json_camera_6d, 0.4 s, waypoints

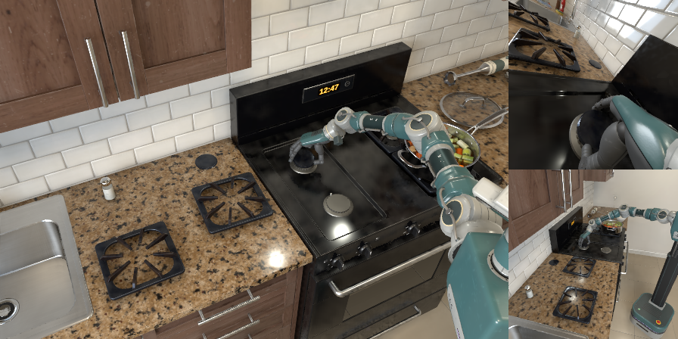R 185 -29 1677, -14 79 60, -96 -26 11, 70, tips 18 11 109, 22 99 126, 4 93 128, -13 87 124, -21 39 60. Base. Camera 1166, 0 -72 -70
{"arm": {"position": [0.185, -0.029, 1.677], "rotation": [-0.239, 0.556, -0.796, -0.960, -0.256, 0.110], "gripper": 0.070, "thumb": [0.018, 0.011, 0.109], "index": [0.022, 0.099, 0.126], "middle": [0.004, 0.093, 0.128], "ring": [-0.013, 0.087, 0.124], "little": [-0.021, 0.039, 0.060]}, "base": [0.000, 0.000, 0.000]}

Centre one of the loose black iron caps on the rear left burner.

{"arm": {"position": [0.185, -0.028, 1.676], "rotation": [-0.241, 0.549, -0.801, -0.962, -0.247, 0.120], "gripper": 0.072, "thumb": [0.018, 0.012, 0.109], "index": [0.023, 0.103, 0.125], "middle": [0.004, 0.101, 0.127], "ring": [-0.013, 0.096, 0.123], "little": [-0.020, 0.039, 0.060]}, "base": [0.000, 0.000, 0.000]}
